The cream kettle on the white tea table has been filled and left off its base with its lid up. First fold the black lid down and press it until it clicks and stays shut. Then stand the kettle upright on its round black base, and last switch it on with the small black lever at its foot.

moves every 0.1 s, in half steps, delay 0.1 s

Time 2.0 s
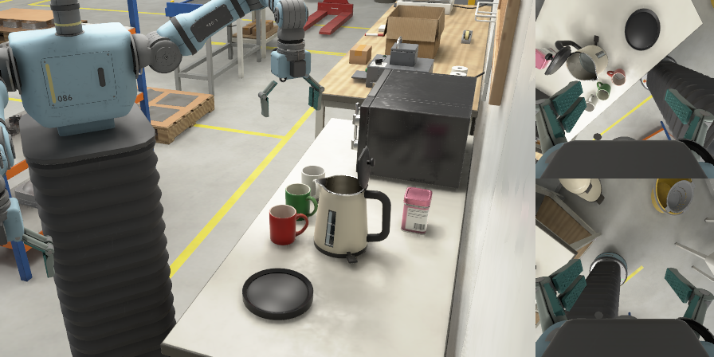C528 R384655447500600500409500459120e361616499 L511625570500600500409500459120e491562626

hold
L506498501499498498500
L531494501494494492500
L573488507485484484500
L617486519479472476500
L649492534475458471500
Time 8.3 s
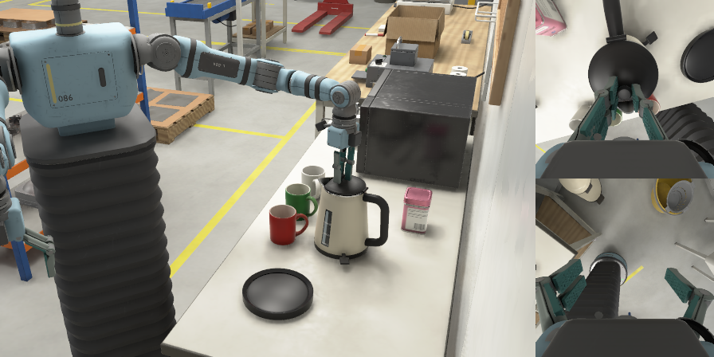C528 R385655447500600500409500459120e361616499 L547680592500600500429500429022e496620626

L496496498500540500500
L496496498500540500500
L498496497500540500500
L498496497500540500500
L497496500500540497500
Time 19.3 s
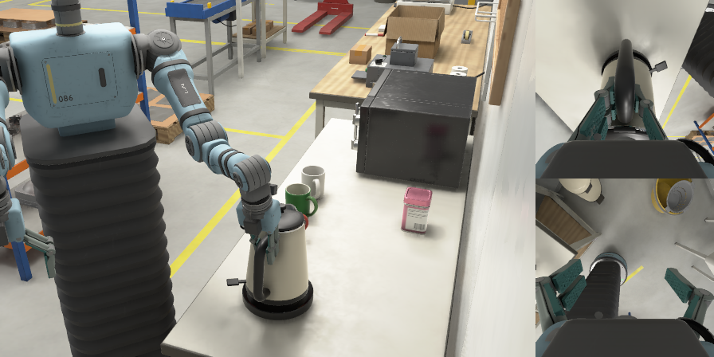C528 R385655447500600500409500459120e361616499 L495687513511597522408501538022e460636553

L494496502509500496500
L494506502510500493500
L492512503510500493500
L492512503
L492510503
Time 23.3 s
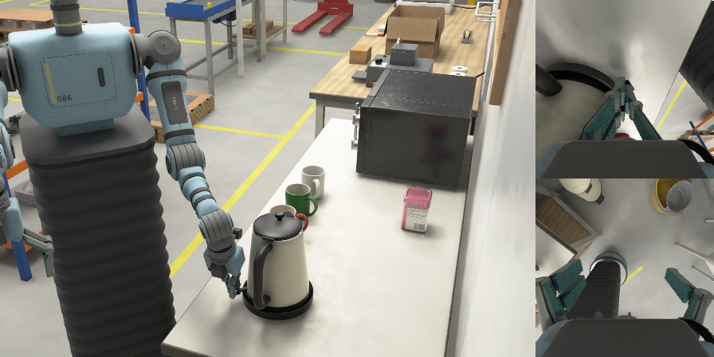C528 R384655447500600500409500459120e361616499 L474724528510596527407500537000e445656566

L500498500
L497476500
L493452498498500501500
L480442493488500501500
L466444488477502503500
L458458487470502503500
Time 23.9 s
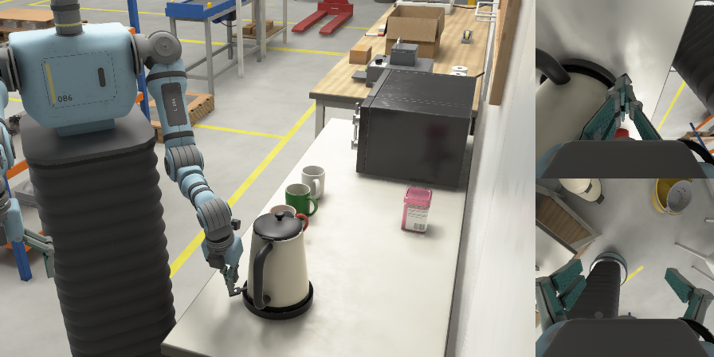C528 R384655447500600501409500459120e361616499 L471715526510597520407502537000e441660571

L455468487467502503540
L453466485465502504540
L454462482464500505540
L454452482465500507540
L453446485466502505540
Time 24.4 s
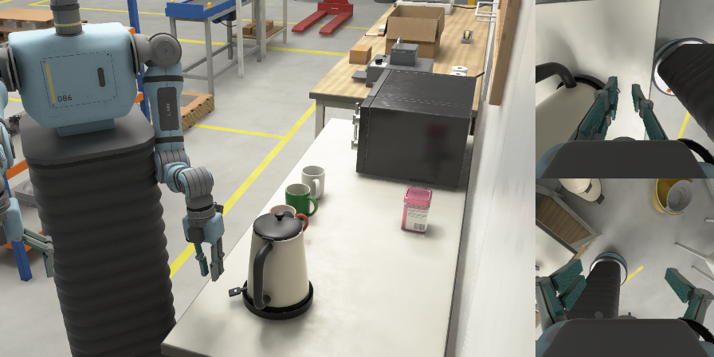C528 R384655447500600500409500459120e361616499 L459704522508599488407512536042e430666582

L462454486472502503537
L473466491481502502500
L485482494491500502500
L495494496497500502500
hold
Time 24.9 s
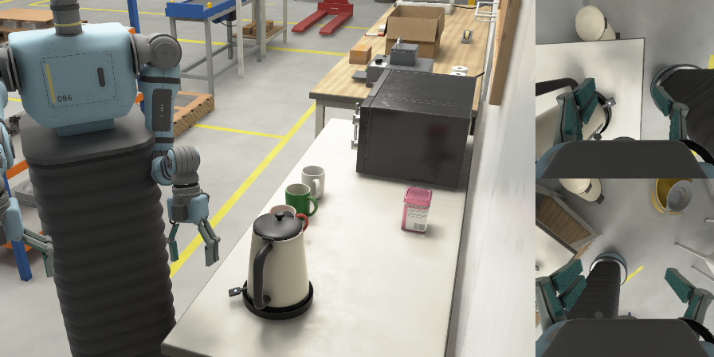C528 R384655447500600500409500459120e361616499 L452695519506595470408517534089e424667584

hold
hold
L500498503
hold
hold
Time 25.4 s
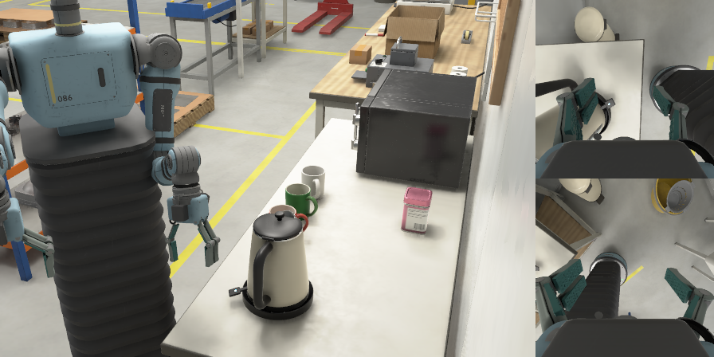C528 R384655447500600500409500459120e361616499 L452695520505595470408516535089e424667584

hold
hold
hold
hold
hold
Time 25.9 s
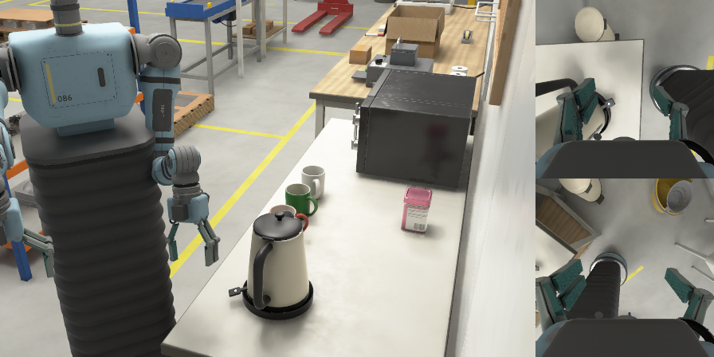C528 R384655447500600500409500459120e361616499 L452695520505595470408516535089e425667584

hold
hold
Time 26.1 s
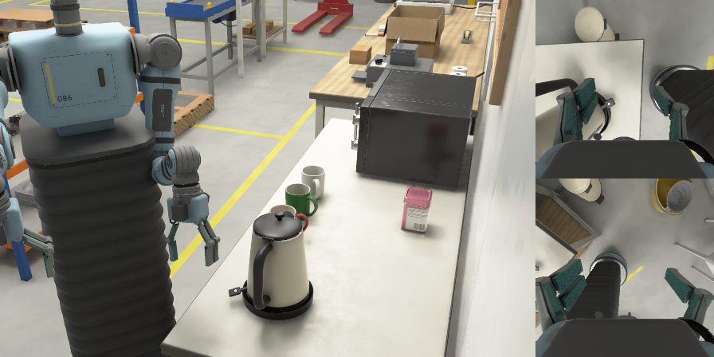C528 R384655447500600500409500459120e361616499 L452695520505595470408516535089e425667584

hold
hold
hold
hold
hold
L500500500
done
